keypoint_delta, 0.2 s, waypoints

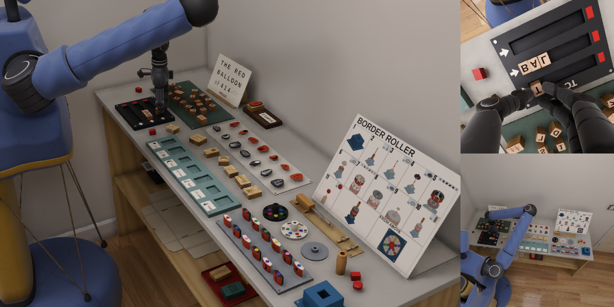R -272 1015 2028, -3 100 3, -3 -3 100, 10, tips 0 -17 176, 15 18 178, -15 13 176. Base. Camera 1065, 0 52 85, 100 0 0

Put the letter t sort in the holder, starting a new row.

R503504496497499512498499491t500505498i500492497m500500500 B500500500
